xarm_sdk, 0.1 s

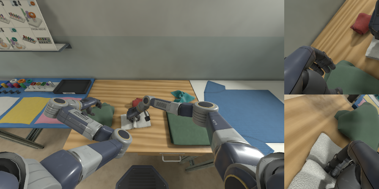R 466 71 139, 0 3 -100, -15 99 3, 32, tips 15 4 124, 22 50 125, 4 52 125, -12 47 121, -28 49 109. L 458 291 294, 8 -3 -100, -90 42 -8, 40, tips 15 -19 124, 21 -74 126, 4 -74 125, -13 -75 122, -27 -77 109. Base. Head 0 49. Camera 111 1 847, 66 0 -75, 0 -100 0
right.set_servo_cartesian([465.7, 71.5, 139.0, 178.3, 0.1, -171.6])
right.set_gripper_position(283)
right.move_thumb(15.0, 4.5, 124.2)
right.move_index(21.6, 50.4, 125.5)
right.move_middle(4.3, 52.5, 124.9)
right.move_ring(-12.5, 47.2, 121.4)
right.move_little(-28.1, 49.2, 109.4)
left.set_servo_cartesian([458.3, 291.1, 294.3, -175.2, 0.2, -115.2])
left.set_gripper_position(354)
left.move_thumb(15.1, -19.2, 124.4)
left.move_index(20.9, -73.9, 125.5)
left.move_middle(3.7, -74.5, 125.5)
left.move_ring(-12.6, -75.1, 121.6)
left.move_little(-27.5, -77.0, 109.2)
base.move(0.0, 0.0, 0.0)
head.move(0.1, 48.8)

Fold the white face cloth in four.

right.set_servo_cartesian([465.0, 69.3, 133.0, 178.2, 0.0, -171.5])
right.set_gripper_position(235)
right.move_thumb(15.2, 7.2, 124.7)
right.move_index(20.6, 46.4, 124.5)
right.move_middle(4.3, 48.5, 124.9)
right.move_ring(-12.4, 47.3, 121.1)
right.move_little(-28.0, 49.1, 109.4)
left.set_servo_cartesian([458.6, 290.9, 294.3, -175.2, 0.2, -115.2])
left.move_thumb(15.2, -19.0, 124.5)
left.move_index(20.9, -74.0, 125.5)
left.move_middle(3.8, -74.0, 125.4)
left.move_ring(-12.6, -75.2, 121.5)
left.move_little(-27.5, -77.2, 109.2)
base.move(-0.2, -0.1, 0.0)
head.move(0.0, 48.8)
